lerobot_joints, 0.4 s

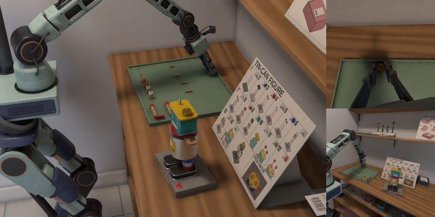R joints -13 54 5 79 -8 19 4, 715 208 36, 43 15 -89, 32 -95 0, 24. Torso joints 346. Base. Camera 222 -1551 1012, 14 83 -54, 98 -18 -4
{"j1.pos": -13.3, "j2.pos": 54.5, "j3.pos": 5.1, "j4.pos": 79.4, "j5.pos": -7.9, "j6.pos": 19.3, "j7.pos": 3.6, "grip.pos": 18, "t1.pos": 345.7, "forward.pos": 0.0, "left.pos": 0.0, "turn_left.pos": 0.0}

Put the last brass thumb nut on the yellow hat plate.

{"j1.pos": -12.3, "j2.pos": 50.8, "j3.pos": 5.6, "j4.pos": 81.5, "j5.pos": -7.7, "j6.pos": 20.9, "j7.pos": 3.1, "grip.pos": 0, "t1.pos": 345.8, "forward.pos": -0.1, "left.pos": 0.1, "turn_left.pos": 0.0}
